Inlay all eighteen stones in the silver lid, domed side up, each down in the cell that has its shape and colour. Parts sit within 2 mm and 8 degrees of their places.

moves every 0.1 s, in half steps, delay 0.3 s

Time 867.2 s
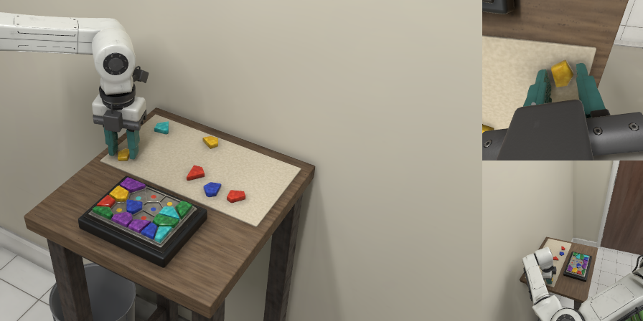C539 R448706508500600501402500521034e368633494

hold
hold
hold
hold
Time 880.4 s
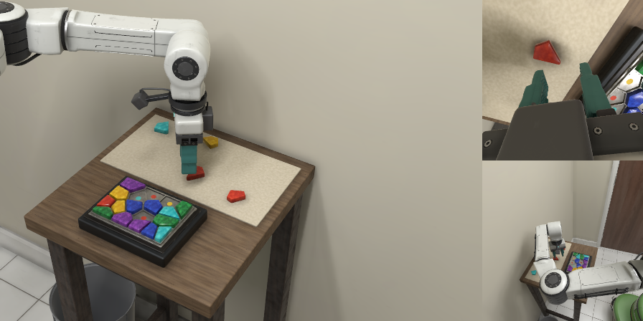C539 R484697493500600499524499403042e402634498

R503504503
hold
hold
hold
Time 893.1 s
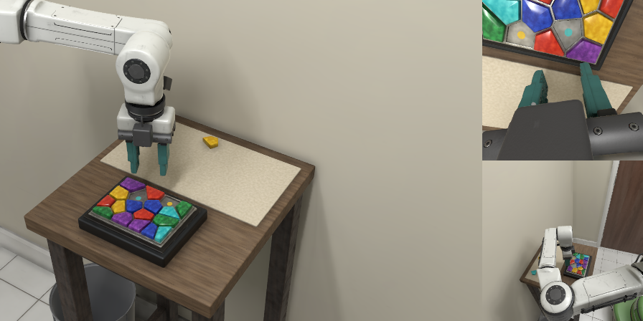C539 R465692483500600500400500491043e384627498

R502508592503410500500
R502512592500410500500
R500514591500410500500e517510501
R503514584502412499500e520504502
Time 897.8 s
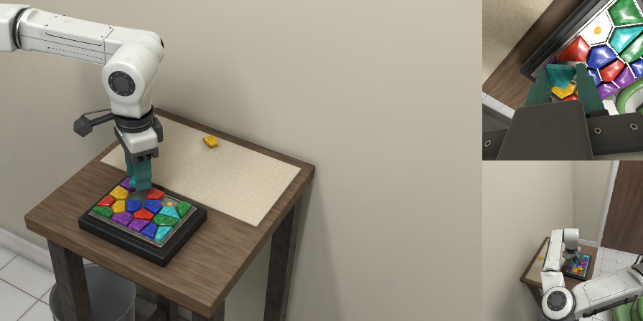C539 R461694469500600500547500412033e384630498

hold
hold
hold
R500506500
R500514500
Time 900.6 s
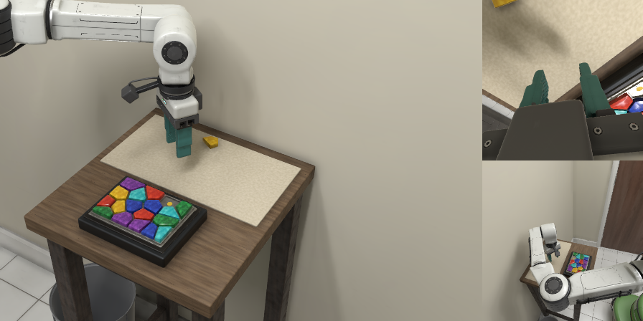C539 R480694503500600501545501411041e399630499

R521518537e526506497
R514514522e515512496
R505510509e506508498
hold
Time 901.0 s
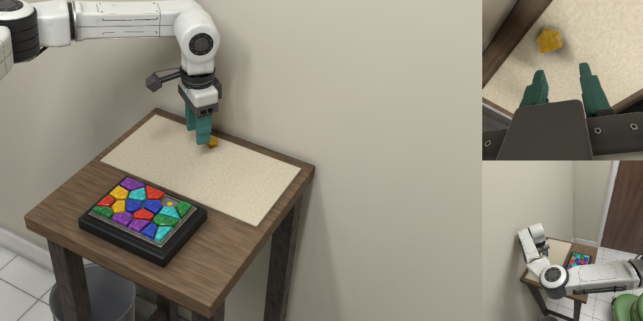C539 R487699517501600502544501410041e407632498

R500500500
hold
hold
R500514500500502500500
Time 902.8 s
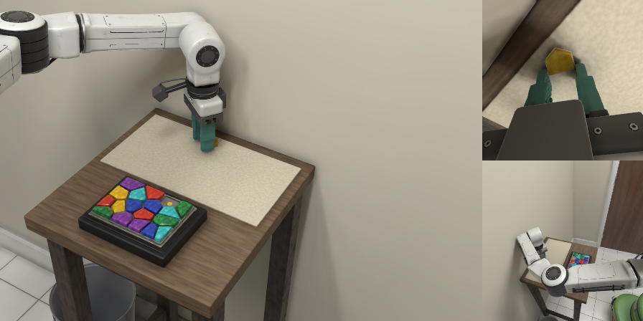C539 R488706519501600502543501410032e409637497

R499486498
R500474497500502500500
R499468493500516500500
R497470484500534500500
R493470470500552500500e483478504
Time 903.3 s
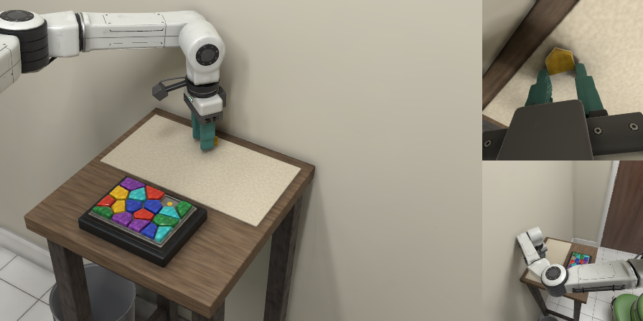C539 R488704519501600502543502410032e408635498

R490472456500566500500e478478505
R488476448500576500500e477484504
R487480441498584501500e478490502
R487484438498586501500e486490502
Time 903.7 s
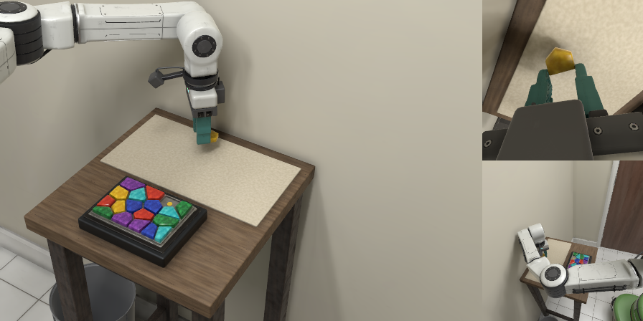C539 R487698513502600502509502400032e405631498

R487490438500586500500e483496501
R487488438500586500500e483492501
R486490436500586500500e493492501
R486492436498586501500e493494501
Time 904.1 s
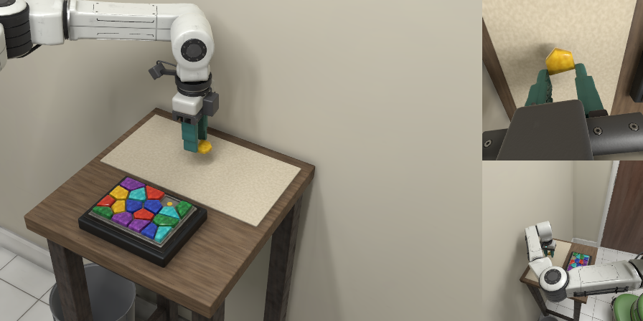C539 R485694501502600501449502414032e401630499

R486494436498586501500e493498501
R487496438500588500500e497500500
R487498438500588500500e500500500
R488500439500586500500e503498500
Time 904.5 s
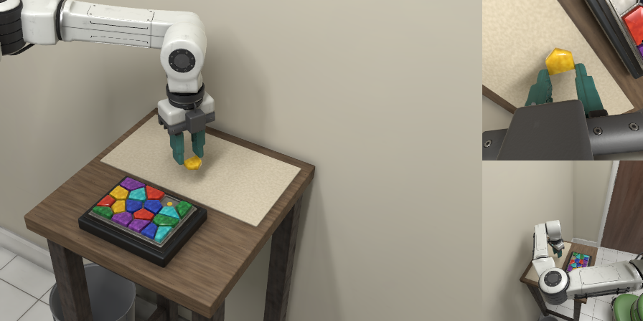C539 R482693487502600499408501461032e399628499

R489502444498584501500e506500500
R490506454498578501500e506500500
R492508462498568501500e506502500
R495508475500550500500e507502499
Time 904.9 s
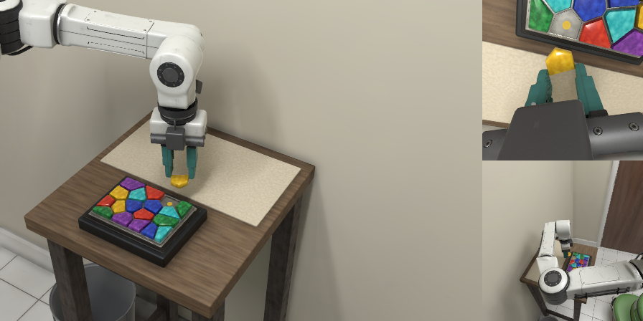C539 R479693475501600498403501523032e400628499

R497508487500532500500
R498506494500516500500
hold
hold
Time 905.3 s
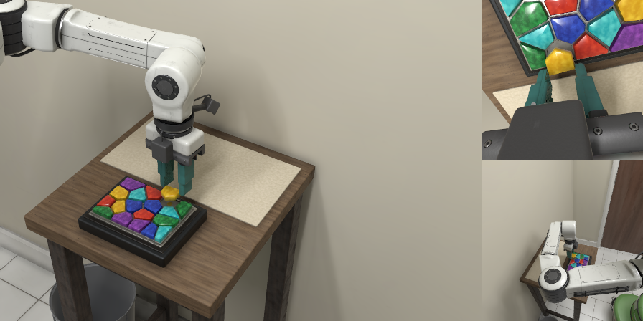C539 R478695469500600498419501558032e401628499

hold
R500506500
R500512500
R502514499
R502510499500500500510
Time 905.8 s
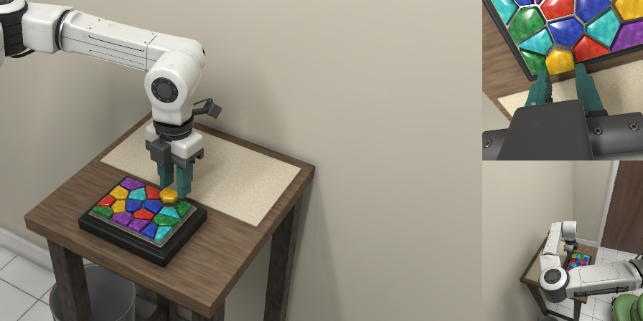C539 R478695469500600498420501560032e401629499

R500504500500500500503
hold
hold
hold
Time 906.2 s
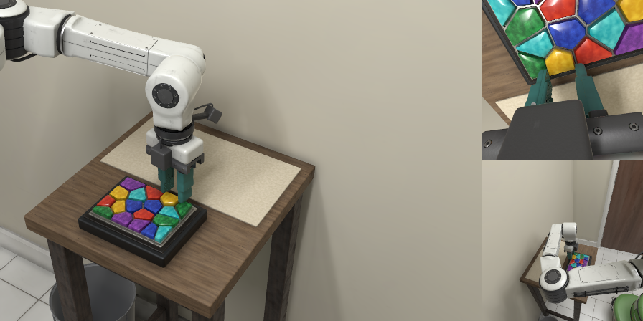C539 R478698469500600498420501560032e401630499

hold
hold
hold
hold
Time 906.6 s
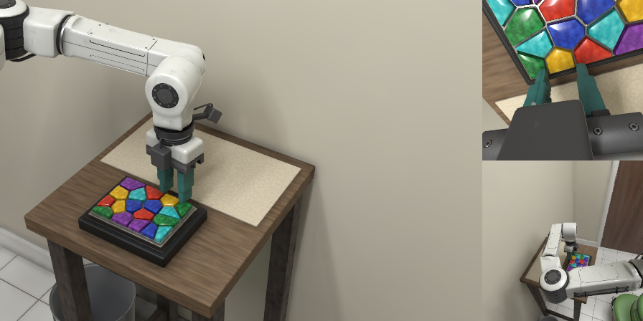C539 R478698469500600498420501560035e401630499

R500488500
R500474500500498500516
R496460501500484500500
R488452502502466499532e486470502
R474444503503446500500
R458440506501430502540
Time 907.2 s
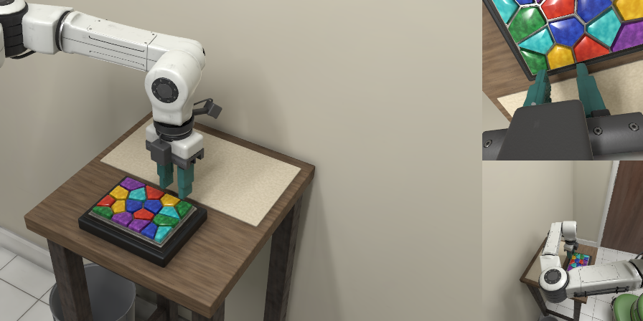C539 R478693469500600498417501556035e401628499

R447442508501420502539e446456498
R444448508501416502540
R453454506501420502500
R464460504500430500500
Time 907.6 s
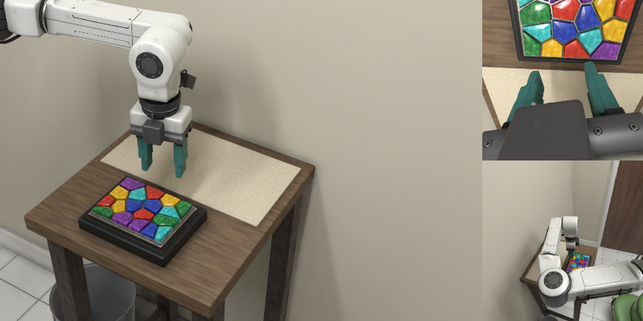C539 R470681470500600499401501512062e392620499

R478468502500448500500
R490478501500466500500e489478496
R497488500498482501500
hold
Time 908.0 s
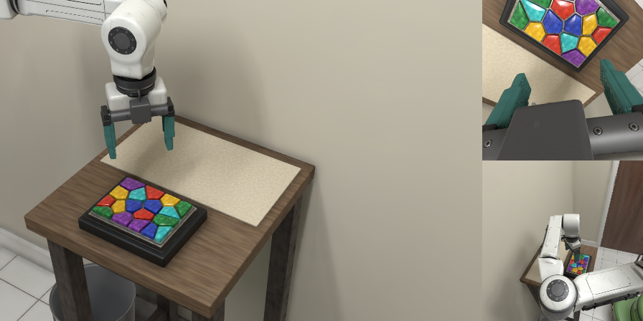C539 R462672471501600500407501463093e384614498

hold
R500500500
hold
hold
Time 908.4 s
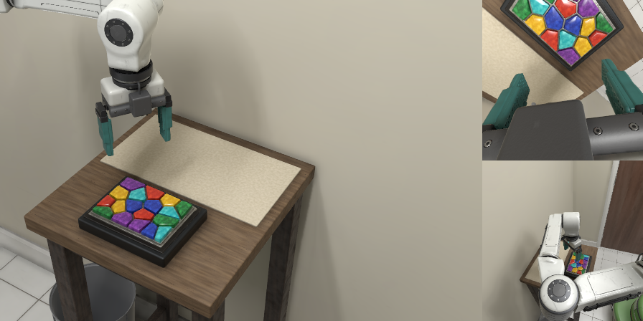C539 R462671471500600500411500455093e383612497

hold
hold
hold
hold
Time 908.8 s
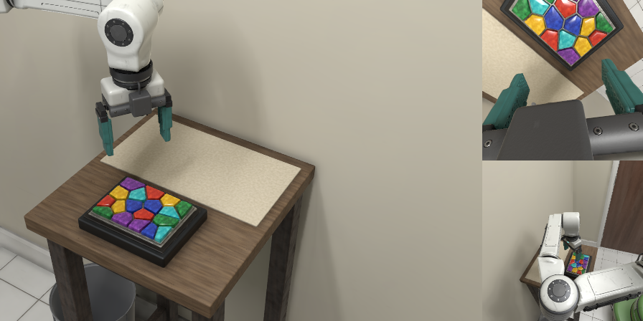C539 R462671471500600500411500455093e383613497

hold
hold
hold
hold
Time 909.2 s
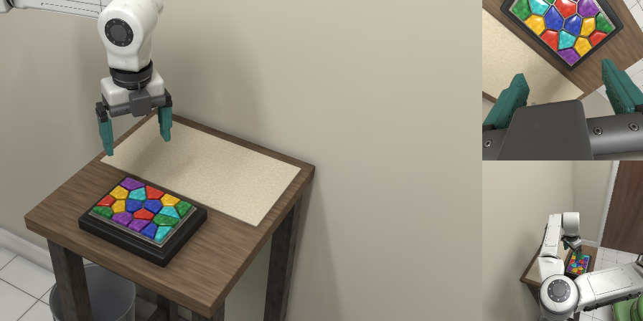C539 R462671471500600500410500455093e383613497

done
